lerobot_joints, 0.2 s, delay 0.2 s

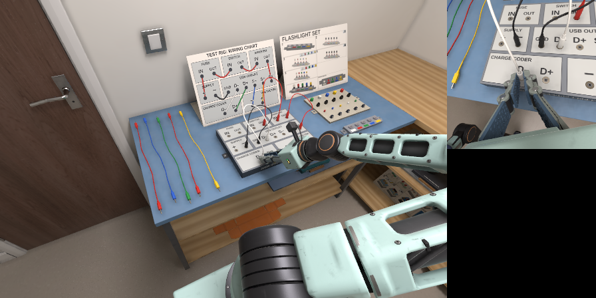R joints 112 60 62 130 -42 13 -49, 391 -246 62, 62 22 -75, 36 -93 2, 11. Torso joints 370. Base. Camera -9 103 684, 61 -27 -75, -41 -91 0
{"j1.pos": 111.5, "j2.pos": 60.3, "j3.pos": 61.9, "j4.pos": 129.6, "j5.pos": -42.0, "j6.pos": 13.1, "j7.pos": -49.4, "grip.pos": 8, "t1.pos": 370.1, "forward.pos": 0.0, "left.pos": 0.0, "turn_left.pos": 0.0}

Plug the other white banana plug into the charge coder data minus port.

{"j1.pos": 111.0, "j2.pos": 59.5, "j3.pos": 61.7, "j4.pos": 129.6, "j5.pos": -41.8, "j6.pos": 13.1, "j7.pos": -49.0, "grip.pos": 18, "t1.pos": 370.0, "forward.pos": 0.0, "left.pos": -0.2, "turn_left.pos": 0.0}
